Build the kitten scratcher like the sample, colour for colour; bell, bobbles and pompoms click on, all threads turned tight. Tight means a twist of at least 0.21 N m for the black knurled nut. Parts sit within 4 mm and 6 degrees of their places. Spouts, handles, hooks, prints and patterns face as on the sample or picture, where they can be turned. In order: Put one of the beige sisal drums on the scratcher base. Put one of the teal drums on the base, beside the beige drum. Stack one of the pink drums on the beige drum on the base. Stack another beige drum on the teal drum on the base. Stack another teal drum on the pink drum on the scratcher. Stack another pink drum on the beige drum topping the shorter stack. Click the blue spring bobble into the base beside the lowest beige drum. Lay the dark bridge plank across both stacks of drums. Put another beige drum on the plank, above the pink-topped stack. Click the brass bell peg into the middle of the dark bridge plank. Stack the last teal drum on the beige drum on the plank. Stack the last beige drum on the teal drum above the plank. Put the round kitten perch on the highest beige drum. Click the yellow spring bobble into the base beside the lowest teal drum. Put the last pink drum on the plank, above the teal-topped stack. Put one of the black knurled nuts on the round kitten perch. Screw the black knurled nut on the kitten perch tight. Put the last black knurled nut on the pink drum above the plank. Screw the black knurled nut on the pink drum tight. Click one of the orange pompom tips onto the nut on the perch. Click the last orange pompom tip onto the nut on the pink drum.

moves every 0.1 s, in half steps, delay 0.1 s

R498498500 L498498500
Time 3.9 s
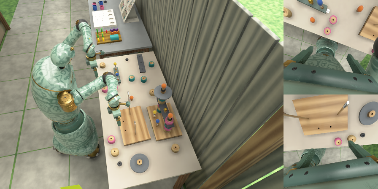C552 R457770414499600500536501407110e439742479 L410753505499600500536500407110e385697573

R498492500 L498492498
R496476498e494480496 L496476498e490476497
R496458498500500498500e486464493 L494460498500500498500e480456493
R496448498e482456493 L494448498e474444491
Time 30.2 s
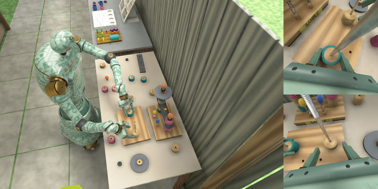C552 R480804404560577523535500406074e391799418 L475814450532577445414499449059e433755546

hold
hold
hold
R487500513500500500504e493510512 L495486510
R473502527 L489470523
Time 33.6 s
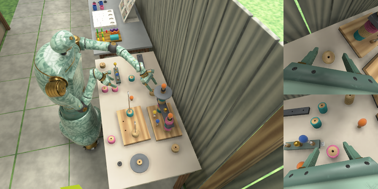C552 R441803519560577522535499406078e378809464 L523803508555577469451500413078e438748571

R500562500
R502578498e506506434
R500572498e507502444
R498552500e504502460
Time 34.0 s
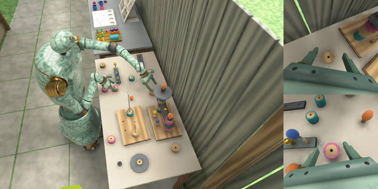C552 R442815519560577521535499406078e378810455 L523803508555577469451500413078e438748571

R498532500e501500478
R500514500e499500490
R498504500e500500498
hold
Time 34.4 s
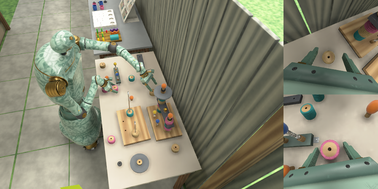C552 R442821518560577522535499406078e379811449 L523803508556577469451500413078e438748571

R498498500500500500464
hold
hold
hold
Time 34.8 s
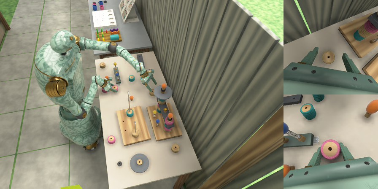C552 R441821518560577522535499406054e379811449 L523803508555577469451500413078e438748571

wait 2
R500478500
R500454498
R505436480
R510432459500502500500e501498518
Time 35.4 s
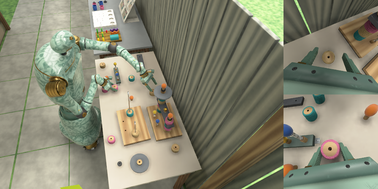C552 R442817518560577522535499406054e379811452 L523803508555577469451500413078e438748571

R516440431e502498498
R523452413e501500482
R525460405500502500500e503502476
R525462403e505500478
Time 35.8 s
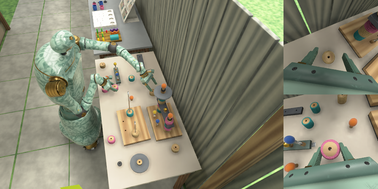C552 R445804506560577522535500406054e378811452 L523803508555577468451500413078e438748571

R525462403498504500500e509498481
R527460400
R527458400
R527460400
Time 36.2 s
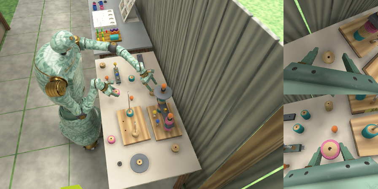C552 R450796485560577521534500406054e380810448 L523803508556577469451500413078e438748571

R527460402500504498500e538486460
R527460404500506498500e547472403
R529458404500508500500e547454361
R533458406500510500500e538440354
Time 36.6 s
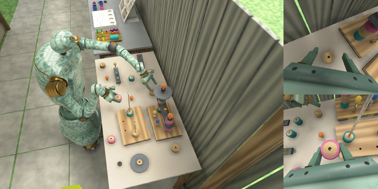C552 R456788465561577520532500405054e388807438 L523803508555577468451500413078e438748571

R539456408500512500500e529430364
R543458412500516500500e523434397
R547454413500520500500e523444437
R550454415500524500500e528454464
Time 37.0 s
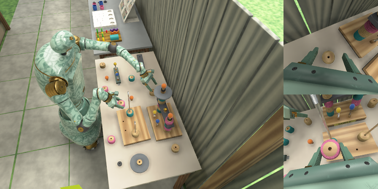C552 R465779445562577515523500403054e395794411 L523803508556577469451500413078e438748571

R552454415500526500500e531460478
R554454415498526498500e533462486
R554454415498526498500e534460490
R552454415498526498500e536460496
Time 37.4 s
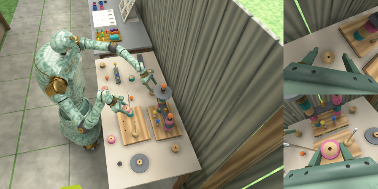C552 R476769427563577504505501400054e401784405 L523803508555577469451500413078e438748571

R552454417500526498500e538460500
R550458421500524498500e536462504
R533482446498516500500
R515504473498508500500
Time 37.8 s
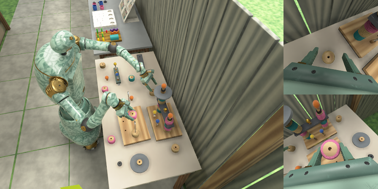C552 R487760410563577493487501401054e409775405 L523803508555577469451500413078e438748571

R504510494498504498500
R500504500
hold
hold
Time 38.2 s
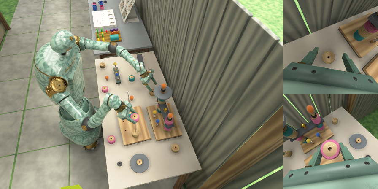C552 R489761406563577490483501401054e409775405 L523803508555577469451500413078e438748571

R498514502502500502500
R498530502
R498534502
R498526500
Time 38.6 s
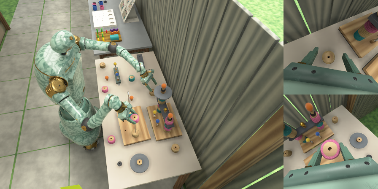C552 R489764407563577490483501401054e408777405 L523803508555577469451500413078e438748571

R498516500
R498510500
hold
hold
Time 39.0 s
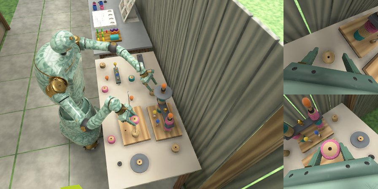C552 R489769407563577490483501401054e406780406 L523803508555577469451500413078e438748571

hold
R498510500 L498530500500498498500
R498524500e490518509 L500562500
R500550502 L500578498
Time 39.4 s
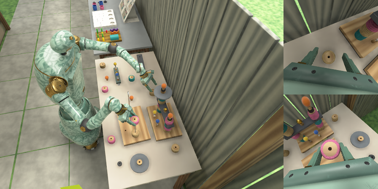C552 R488770407563577490483501401054e406780406 L523807507556577469452500412078e438749571

R500568502 L500570500
R498578500 L498552500
R498600498 L500534500500500500464
R500592500 L502516498
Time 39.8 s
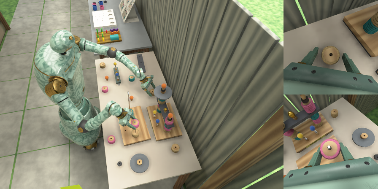C552 R489785407562577490483501401053e400787407 L523820507556577469452500412078e436757566

R496578502 L498500502
R498572502
R500560500
R498538500
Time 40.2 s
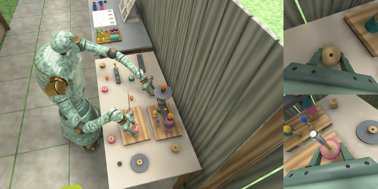C552 R489801407562577490483501401053e392793408 L523821507556577469452500412054e436758565

R498518500500500500521
hold
hold
hold
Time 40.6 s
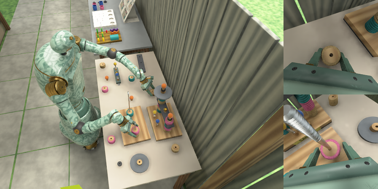C552 R489805406562578490483501401074e390795409 L523821507556577469452500412054e436758565

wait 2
R488486503 L500474500
R476470505 L498446498e511464519
R463450512e496500498 L485418487500504500500
R457436522500500500504e502500500 L471408474500508500500
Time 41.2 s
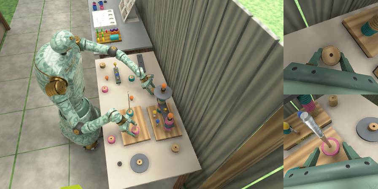C552 R486801407562577490483501401074e389795408 L523814507556576469452500412054e437755568

R468434544e521496511 L460404460500512500500
R485440565 L451408451500514500500
R498448576 L447410445500516502500
R502452574 L445410443500516502500
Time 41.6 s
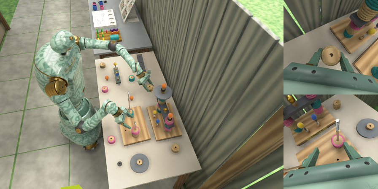C552 R480788417563577490483501401078e392794410 L514795498554576464444500417054e439744573

R503464554 L445410443500516500500
R502476534 L445412443500516500500
R499488516 L447410443500516500500
R498496506 L447412445500516500500e497446478
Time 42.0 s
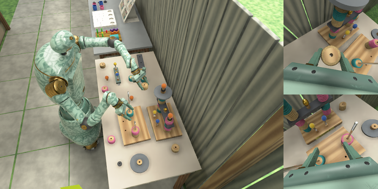C552 R481782428562577490483501401078e400793416 L503776486549577458435500424054e439734572

L447410443500518500500
L449414441500518500500
L452418434500520500500
L454418428500522500500
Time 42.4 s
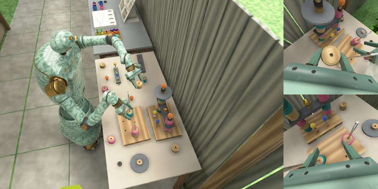C552 R481782428562578490483501401078e400792417 L493758474544577453426500433054e438724566

L452422426500522500500
L446426427498518500500
L442430427498514500500
L442438431500512500500
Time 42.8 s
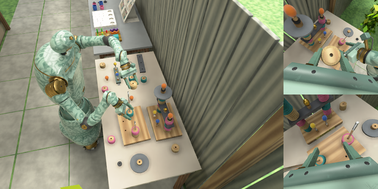C552 R481782428562578490483501401078e400792417 L483742459536577447417500444054e435717554

L457466450500508500500
L477496475500504498500
L494508494
hold
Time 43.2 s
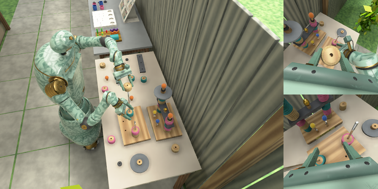C552 R481782428562578490483501401078e400792417 L476737450534577445414501448054e432712545

hold
hold
L498514500498500502500
L496528500
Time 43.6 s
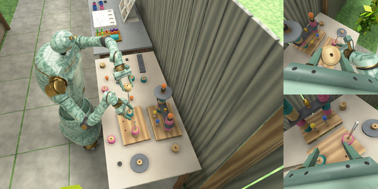C552 R481782428562578490483501401078e400792417 L476737450534576445414500448054e432713545

L498532500
L498526500
L498518500e502502504
L500510502
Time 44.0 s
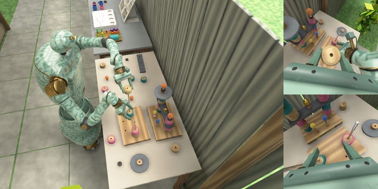C552 R481782428562578490483501401078e400792417 L475744449533576444414499448054e433716547

L500506502
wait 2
L500502500
L500498500
hold
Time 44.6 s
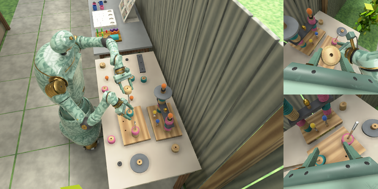C552 R481782428562578490483501401078e401793417 L475744449533576444414499448054e434716547

L500500500
L498504502
L498506502
hold
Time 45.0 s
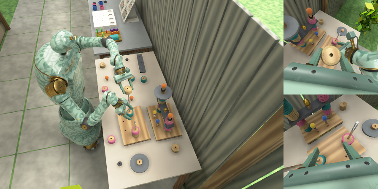C552 R481782428562578490483501401078e401793417 L476744450533576444415499448054e433716547

hold
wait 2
L498512500
L498530500
L498556500
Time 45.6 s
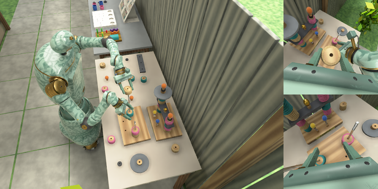C552 R481782428562578490483501401078e401793417 L476746450533576444414499448054e434717547

L498574500
L500588500
L500614500504502504500
L496612498
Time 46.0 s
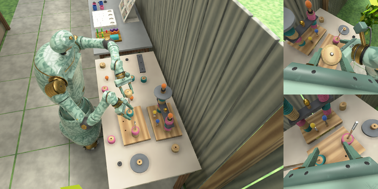C552 R480782427563577490484500401078e400793416 L476758450534575443415499448053e436724550

L496604496e502550494
L498598496e500546492
L498594498
L498590500
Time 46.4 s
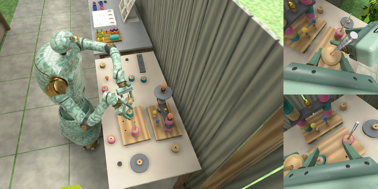C552 R481782428563577491484501401078e400793417 L475780450532576444414499449053e437735549

L500588502
L500582502
L498570500
L498548500
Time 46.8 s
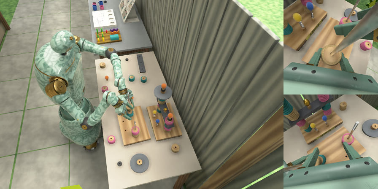C552 R481782428562578490483501401078e401793417 L475799449532577444414499449053e436746548

L498522500500500500521
L500506500
hold
hold
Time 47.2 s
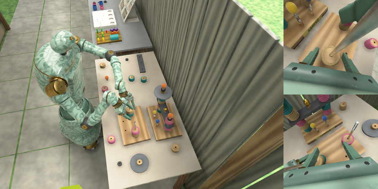C552 R481782428562578490483501401078e401793417 L475805449532577444414499449074e435750548

hold
hold
L491484513
R496500502 L483468525e514472533
R484502509500498502500 L474454543500504498500
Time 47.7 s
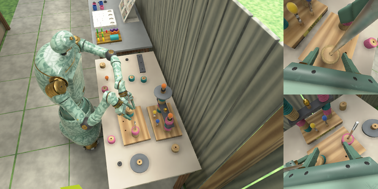C552 R481782428562578490483501401078e401793417 L474803451532577444414499449074e435749549

R467508518500496502500 L461450556500510500504
R442516531500494504500 L445466567500522500500
R424522544500492506500e457520488 L436490572500532500500
R423526554500490506500e458500458 L430506574500536500500
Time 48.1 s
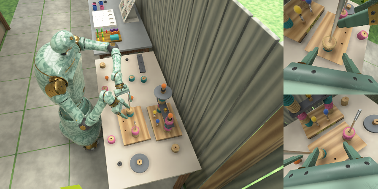C552 R472784433561579492487501401078e397796417 L465796463527576441409500458078e439743564

R433526562500488504500e467482438 L428510574502538502500
R454526571500484504500e488482459 L426512576502540502500
R482520579502482502500e506498504 L428510574500540500500
R511516590502482498500e522512541 L428510576500540500500
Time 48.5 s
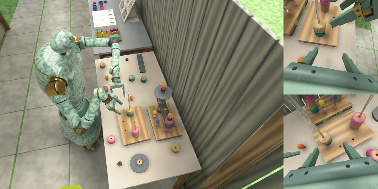C552 R460790446560580498496500400078e391794409 L450797478510576436401500484078e438744582

R531512596502480496500e531516558 L426508576500540502500
R541510598502478494500 L428510576500540502500
R547508602504478494500 L428510576502540502500
R547508602504478492500 L426510578502540500500
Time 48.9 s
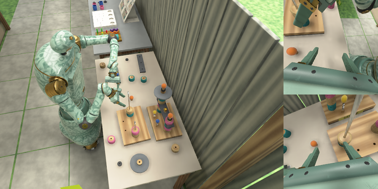C552 R467793466562578507510501401078e396797419 L435799494492576436401500512078e433745598

R549508602504478492500 L426508578500540500500
R549510602504478492500 L430510576500540502500
R547508602504478492500 L438510569502536502500
R547508602504478492500 L451506553502528500500
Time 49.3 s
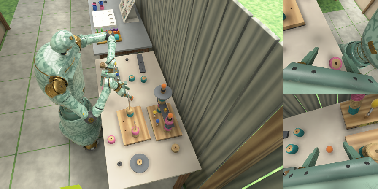C552 R477795488563575519526502403078e404795430 L420801509475576440408500539078e425747612

R547508600502478492500 L468504534500518500500
R549508602502478492500 L483502517
R547508600504478492500
R547510600504478492500
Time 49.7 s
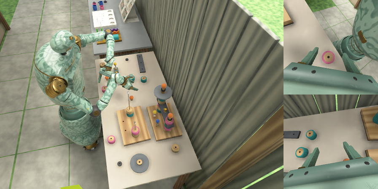C552 R488797509563572529541502409078e411791442 L415802516469576443412500548078e421747617

R547510598504478492500
R547508602504478492500
R547508602504478492500
R545508596504480492500
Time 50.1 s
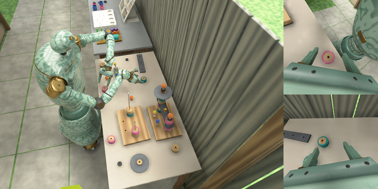C552 R497800530561568541555501416078e418784454 L415802516469576443412500548078e421747617

R541506586504482494500
R529504565502486496500
R518502541502490496500
R509500518
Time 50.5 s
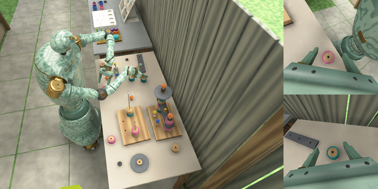C552 R504802547558566549564500423078e422774468 L415802516469576443412500548078e421747617

hold
hold
hold
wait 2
R500530498
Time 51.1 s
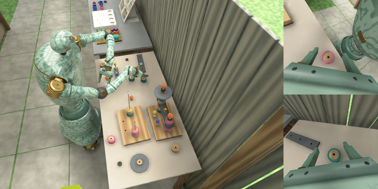C552 R505802548558565550565500424078e422773470 L415802516469576443412500548078e421747617

R502562496
R500580496
R500574498
R498554500
